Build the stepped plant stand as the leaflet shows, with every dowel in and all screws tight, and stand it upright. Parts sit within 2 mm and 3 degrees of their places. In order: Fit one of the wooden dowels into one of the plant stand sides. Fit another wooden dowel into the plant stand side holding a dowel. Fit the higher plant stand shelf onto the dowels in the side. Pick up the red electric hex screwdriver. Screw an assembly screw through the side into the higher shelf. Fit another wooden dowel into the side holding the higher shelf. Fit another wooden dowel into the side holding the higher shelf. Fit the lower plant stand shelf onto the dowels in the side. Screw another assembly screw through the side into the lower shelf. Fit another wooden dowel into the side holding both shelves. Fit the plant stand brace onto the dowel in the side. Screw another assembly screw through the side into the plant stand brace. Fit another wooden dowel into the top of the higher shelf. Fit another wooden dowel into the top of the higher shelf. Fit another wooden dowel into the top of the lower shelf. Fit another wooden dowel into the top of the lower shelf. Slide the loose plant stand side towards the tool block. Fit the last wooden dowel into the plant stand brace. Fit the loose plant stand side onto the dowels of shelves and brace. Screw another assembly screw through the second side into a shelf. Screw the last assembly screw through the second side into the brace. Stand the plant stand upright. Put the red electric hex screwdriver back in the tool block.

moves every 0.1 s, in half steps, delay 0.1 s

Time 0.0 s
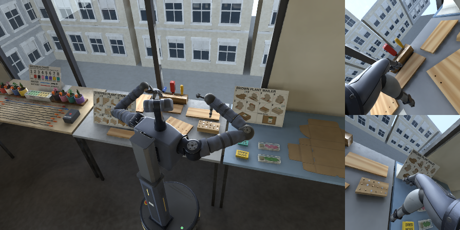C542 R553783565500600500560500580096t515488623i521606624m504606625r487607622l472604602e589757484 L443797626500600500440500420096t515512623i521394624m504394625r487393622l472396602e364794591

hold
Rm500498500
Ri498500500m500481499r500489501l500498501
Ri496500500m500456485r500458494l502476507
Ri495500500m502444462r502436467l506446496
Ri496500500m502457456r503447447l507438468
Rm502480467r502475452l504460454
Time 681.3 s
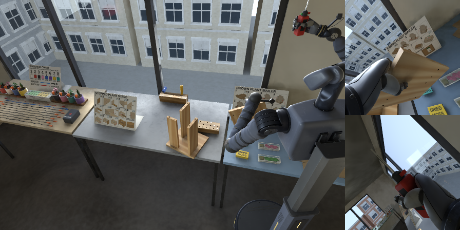C542 R657632570403493478481472594000t524533625i521547613m506533595r492532595l474544604e753702524 L614769543500600500477500403012t514466624i518439625m504440625r487442621l473442608e568771473

hold
L487482516509494499500 B500500500
L473470534520486498500
L465464544527482498500
L463462543529480497500
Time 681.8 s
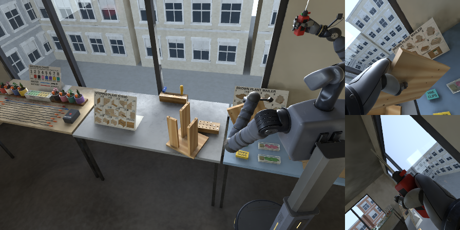C542 R657632570403493478481472594000t524533625i521547613m506533595r492532595l474544604e753702524 L610764550501599512486512402012t514466624i518439625m504440625r487442622l473442608e567771473

L462460541529480499500
L462456534530478501500
L462456530532478502500
L462456525532480502500
L460456523529480503500
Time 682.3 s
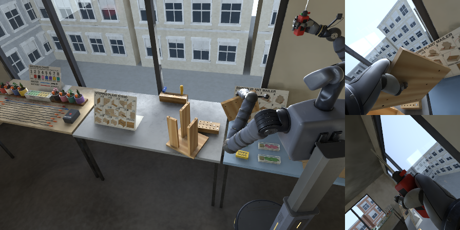C542 R657632570403493478481472594000t524533625i521547613m506533595r492532595l474544604e753702524 L599753561496592538504538408012t514466624i518439625m504440625r487442622l473442608e566771471

L460456518528478505500
L460458514529478508500
L461460512529478509500
L460460508529480509500
L459462505529480509500
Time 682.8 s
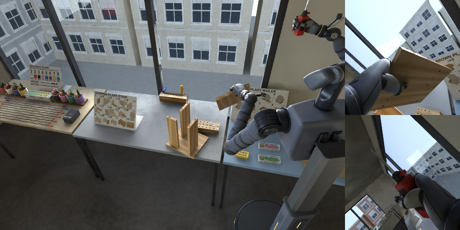C542 R657632570403493478481472594000t524533625i521547613m506533595r492532595l474544604e753702524 L587743566481579558518561423012t514466624i518439625m504440625r487442622l473441608e566772468

L458464502528478511500
L457468500527478513500
L456470497526478515500
L457474495526478515500
L455476493526478517500
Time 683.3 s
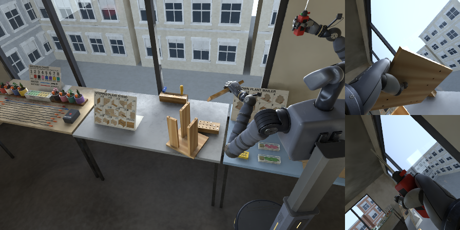C542 R657632570403493478481472594000t524533625i521547613m506533595r492532595l474544604e753702524 L574735567459561568523579443012t514466624i518439625m504440625r487442622l473441608e568774464

L454480490525478519500e499504476
L453486487525476519500t505464482i501524489m500507496r500503499l499500500e497504475
L453490487523476518500
L451496487522478520500i500523490l499501500
L450500484521478522500i496518492m501506497r501504499l500502500
